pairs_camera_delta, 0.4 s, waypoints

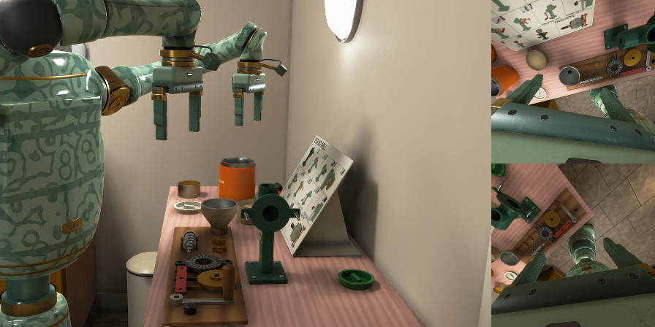R -130 -66 1009, -2 98 21, -41 18 -89, 110. L 8 -121 1406, -2 98 21, -41 18 -89, 110. Base. Camera 530, 2 -98 -21

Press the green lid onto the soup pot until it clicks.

R: position x=+0 y=+0 z=-1 | L: position x=-1 y=+0 z=+0 rotation rx=+0.0 ry=+0.0 rz=-0.1 | base forward=+44 left=-15 turn_left=-12.2
